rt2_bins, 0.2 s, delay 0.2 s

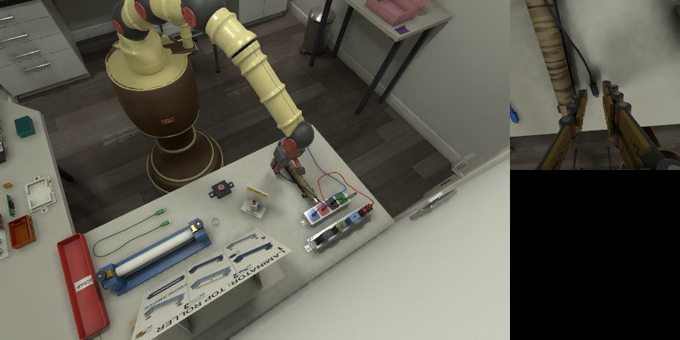R 638 360 875, -19 -2 -98, 10 -100 0, 24. Base. Camera 1048 52 1757, -43 21 -88, 37 93 4

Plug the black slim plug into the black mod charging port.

0 127 128 121 127 127 129 214 128 128 128
